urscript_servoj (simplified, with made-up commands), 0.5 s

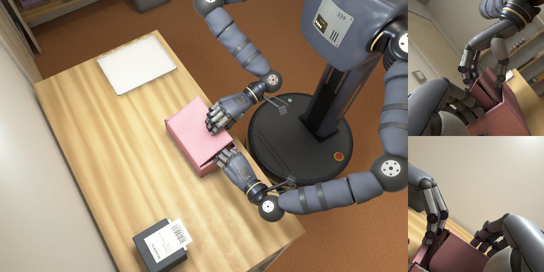R joints 85 8 -116 110 5 -96 116, 540 45 883, 62 2 -79, 79 3 62, 39, tips 15 20 124, 21 74 125, 4 75 125, -13 73 122, -27 71 109. L joints 72 45 -100 69 0 60 65, 561 133 851, 5 -69 -73, -4 73 -69, 21, tips 15 -29 124, 21 -65 125, 4 -65 126, -12 -65 122, -27 -67 110. Torso joints 633. Base. Camera 865 504 1891, -24 -41 -88, -85 52 -1
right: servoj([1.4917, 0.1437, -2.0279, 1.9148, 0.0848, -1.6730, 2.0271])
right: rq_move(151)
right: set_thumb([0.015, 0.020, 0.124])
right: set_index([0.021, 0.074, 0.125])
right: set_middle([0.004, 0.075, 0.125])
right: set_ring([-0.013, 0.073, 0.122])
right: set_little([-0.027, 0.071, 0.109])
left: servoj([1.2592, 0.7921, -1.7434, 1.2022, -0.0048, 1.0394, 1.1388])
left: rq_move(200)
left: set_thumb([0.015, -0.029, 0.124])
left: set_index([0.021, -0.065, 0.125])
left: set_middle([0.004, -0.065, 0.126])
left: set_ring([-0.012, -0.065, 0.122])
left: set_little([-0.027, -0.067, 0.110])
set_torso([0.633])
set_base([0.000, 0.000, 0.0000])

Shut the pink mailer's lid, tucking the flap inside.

right: servoj([1.5089, 0.2010, -1.8738, 1.9018, 0.4090, -1.5277, 1.8738])
right: rq_move(142)
right: set_thumb([0.015, 0.018, 0.124])
right: set_middle([0.004, 0.076, 0.125])
right: set_ring([-0.012, 0.074, 0.121])
right: set_little([-0.027, 0.073, 0.109])
left: servoj([1.2574, 0.7823, -1.7576, 1.1900, -0.0162, 1.0295, 1.1511])
left: rq_move(239)
left: set_index([0.022, -0.064, 0.125])
left: set_middle([0.004, -0.050, 0.120])
left: set_ring([-0.013, -0.066, 0.122])
set_torso([0.632])
set_base([0.000, 0.000, 0.0004])
